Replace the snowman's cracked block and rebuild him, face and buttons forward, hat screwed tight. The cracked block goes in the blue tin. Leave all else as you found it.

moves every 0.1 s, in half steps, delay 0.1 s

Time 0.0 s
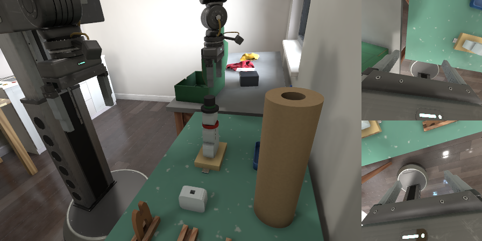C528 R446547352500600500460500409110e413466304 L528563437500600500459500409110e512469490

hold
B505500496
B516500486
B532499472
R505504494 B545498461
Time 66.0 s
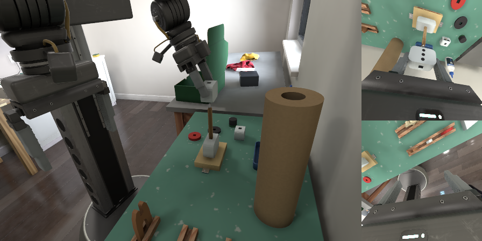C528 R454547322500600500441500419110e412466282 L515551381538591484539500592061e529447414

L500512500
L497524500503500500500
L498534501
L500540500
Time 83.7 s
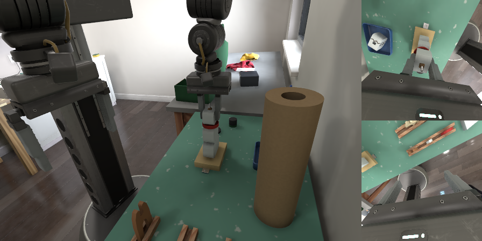C528 R454547322500600500441500419110e412466282 L515572380500600500408500539032e538472427

hold
hold
L500504500500500500517
hold
hold
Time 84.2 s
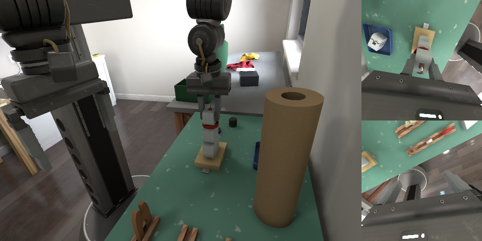C528 R454547322500600500441500419110e412466282 L515572380500600500408500539032e538472427

hold
L500500500
hold
L500492500
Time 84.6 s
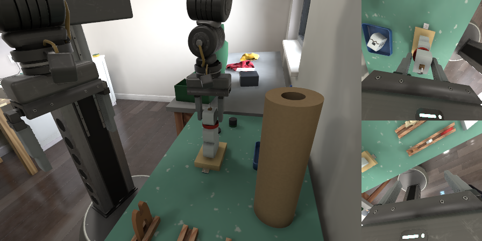C528 R454547322500600500441500419110e412466282 L515573380500600500408500539049e538472427

L500480500e502478496
L501460502
L499436506
L504430518
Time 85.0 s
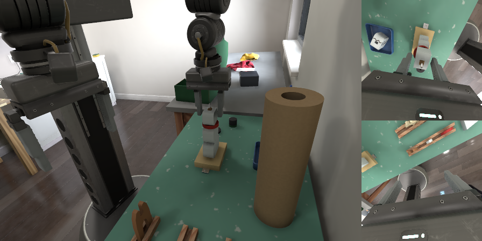C528 R454548322500600500441500419110e412466282 L515567380500600500408500539049e539468427

L507446532
L512482551501500502521
L515520565
L516554576
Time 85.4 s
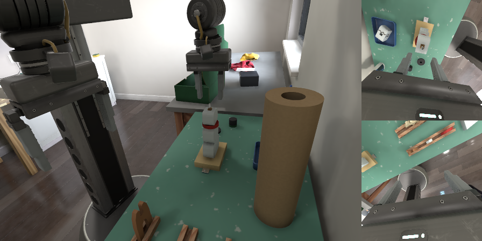C528 R453547322500600500441500419110e412466282 L517559388500600500408500539057e543461433

L517570578
L516578579e518550562
L516576576e514546560
L515580575e511550563
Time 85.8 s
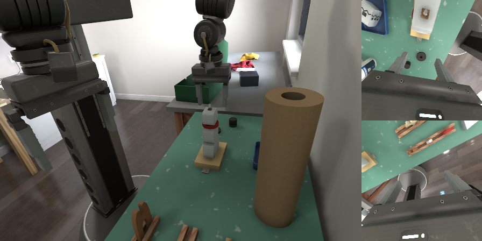C528 R454547322500600500441500419110e412466282 L520573404500600500408500539070e548470445

L516584569e505554559
L514590557e498556547
L511590540
L504576522
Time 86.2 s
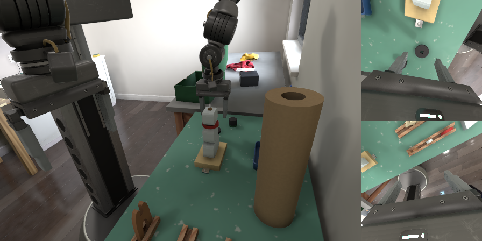C528 R454547322500600500441500419110e412466282 L523591417500600500408500539070e549481456

L500552510
L498528501
hold
L500502500
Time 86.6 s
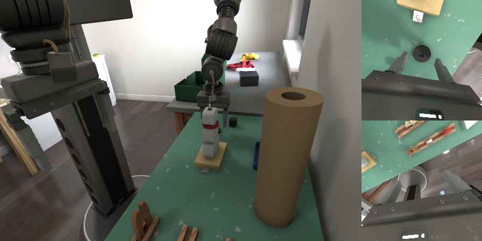C528 R454547322500600500441500419110e412466282 L523601419500600500408500539070e546489458

hold
hold
L500510500
L500520500
L500526500
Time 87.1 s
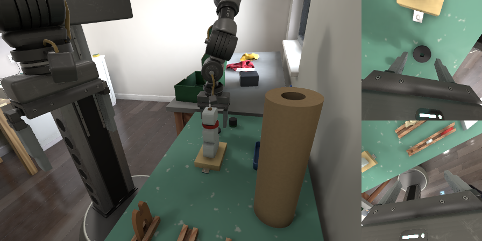C528 R454547322500600500441500419110e412466282 L524601419500600500408500539070e546490458

L500524500499498498500
L500516500
hold
hold
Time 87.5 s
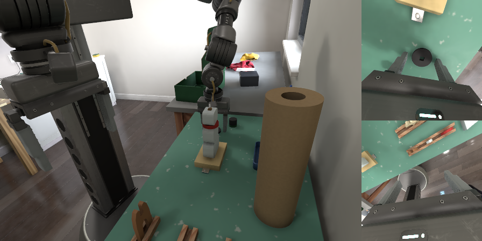C528 R454547322500600500441500419110e412466282 L523606419500600500407500538070e544494458

L500498500500500500460
L500500500500500500460
L500500500500500500460
L500500500500500500460
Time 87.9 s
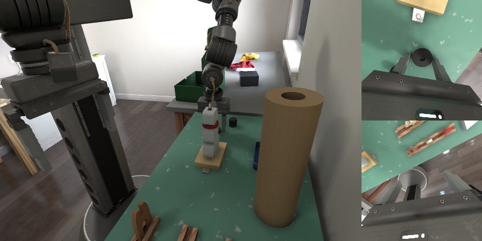C528 R454547322500600500441500419110e412466282 L524606418501600500407501538059e544493458

L500500500500500500490
L500500500500500500490
L498496501500500500490
L498484501
L500468500
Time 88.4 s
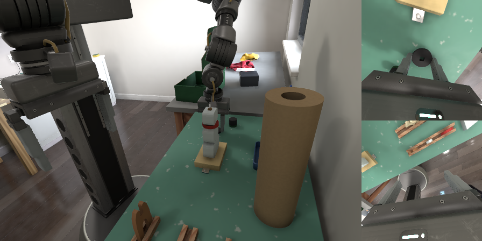C528 R454547322500600500441500419110e412466282 L524606419501600500407501538049e544493458

L499438496e517454499
L497412490e522436496
L496394478e521426488
L491390466501502502500e517426479
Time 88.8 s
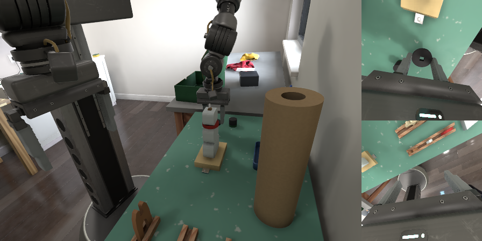C528 R454547322500600500441500419110e412466282 L523594418501600499407501538049e548485458

L489394453e508428461
L486398440e499430447
L483406429e491432436
L483410422e484434431
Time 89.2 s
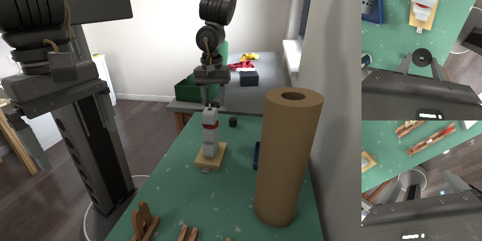C528 R454547322500600500441500419110e412466282 L521573409500600500408500539049e550471452

L482414418500502500500e481442436
L483418419e478446439
L484428424
L484448434
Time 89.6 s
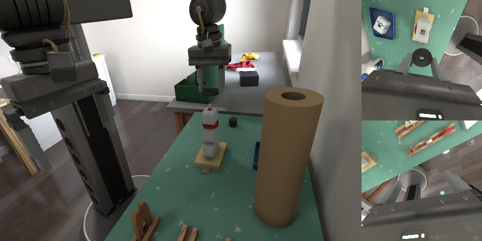C528 R454547322500600500441500419110e412466282 L518554392500600500408500540049e546458439

L488484446500502500500
L493524465
L496542482
L501538494
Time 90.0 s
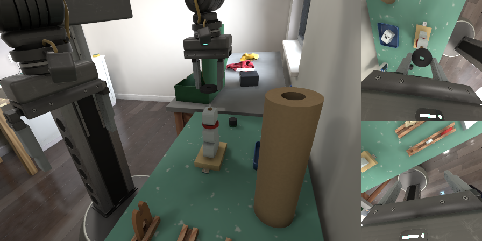C528 R453547322500600500441500419110e412466282 L515549382500600500408500540049e541455429

L500522500
hold
hold
hold
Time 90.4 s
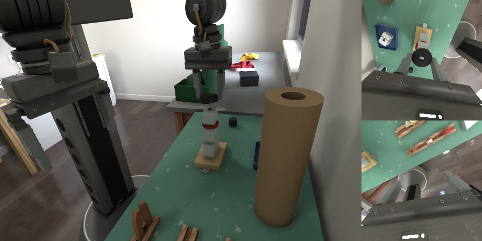C528 R454547322500600500441500419110e412466282 L515556380500600500408500540049e540459428

L501510502
L501520502
L501530502
L500532500
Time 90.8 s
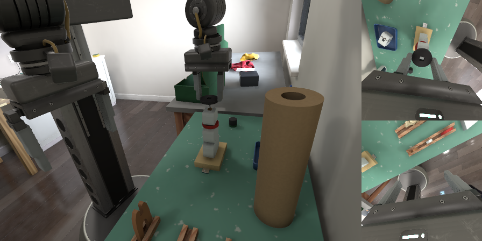C528 R454547322500600500441500419110e412466282 L515557381500600500408500540049e540461428

L500530500
L500524500
L500514500
hold
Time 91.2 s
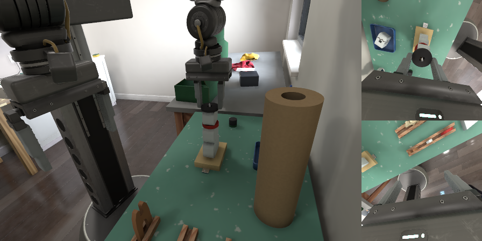C528 R454547322500600500441500419110e412466282 L515563381500600500408500540049e540465428

hold
L500504500500500500517
hold
hold
hold
